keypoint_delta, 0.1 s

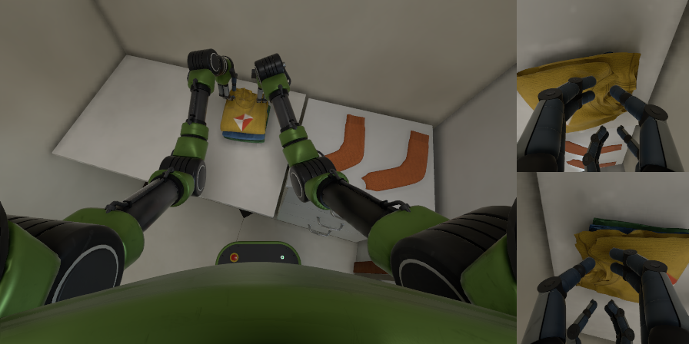R 12 680 637, -9 98 15, 1 15 -99, 20, tips 0 -19 145, 12 18 147, -12 17 147. L -106 679 649, 13 99 11, 36 -15 92, 19, tips 0 19 145, 12 -18 147, -12 -18 146. Base. Camera 1572, 0 92 40, 100 0 0

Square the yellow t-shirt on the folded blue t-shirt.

R494503478502505481501499489t500501500i500500500m500500500 L502502478495504489491500480t500500500i500501500m500501500 B500500500
